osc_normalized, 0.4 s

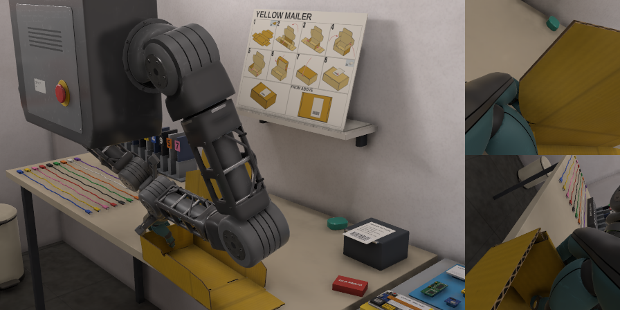R 235 114 795, 49 -2 -87, 4 100 1, 8, tips 16 38 122, 21 61 124, 4 61 124, -12 62 121. L 300 95 833, -25 -89 -37, -92 10 39, 62, tips 15 -9 125, 21 -86 125, 4 -85 125, -12 -86 121. Base. Camera -525 -1048 1440, 62 73 -29, 76 -65 -1

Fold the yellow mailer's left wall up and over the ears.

[-0.001, -0.001, -0.035, 0.000, 0.000, 0.000, 1.00, -0.006, -0.008, 0.010, -0.003, 0.004, 0.003, -0.001, -0.012, -0.001, -0.002, -0.005, -0.001, 0.000, 0.000, 0.000, 0.000, 0.000, 0.000, -0.29, 0.000, 0.000, 0.000, 0.000, 0.000, 0.000, 0.000, 0.000, 0.000, 0.000, 0.000, 0.000, 0.000, 0.000, 0.000]
